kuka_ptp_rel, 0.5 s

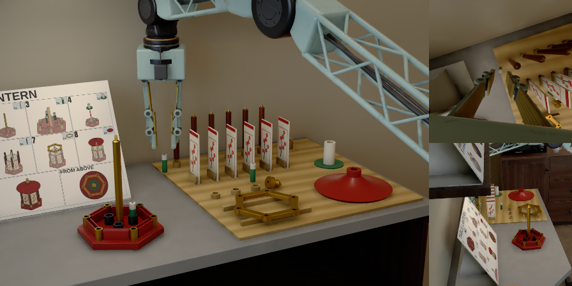R joints -11 61 40 0 79 36, 1068 204 103, -1 0 -100, -42 -91 0, 36. Torso joints 13. Camera -580 852 675, 86 -41 -31, -44 -90 0

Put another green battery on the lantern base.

PTP_REL {A1 0.11, A2 0.23, A3 -0.44, A4 0.25, A5 0.39, A6 0.33}
